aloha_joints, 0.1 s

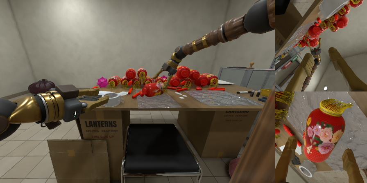R joints 143 77 16 71 132 50 74, 474 -615 103, 45 19 -87, -88 25 -40, 98. L joints 49 12 110 96 54 19 154, 455 -194 122, 28 -95 -14, 91 22 36, 35. Torso joints 274. Head -46 18. Camera 152 -67 241, 66 -68 -32, -72 -70 1
[0.854, 0.211, 1.924, 1.669, 0.946, 0.333, 2.688, 0.35, 2.492, 1.338, 0.271, 1.240, 2.302, 0.881, 1.300, 0.98, 0.274, -0.801, 0.311]

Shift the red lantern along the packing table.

[0.855, 0.211, 1.923, 1.669, 0.948, 0.332, 2.687, 0.35, 2.457, 1.328, 0.281, 1.237, 2.320, 0.857, 1.299, 0.98, 0.274, -0.802, 0.311]
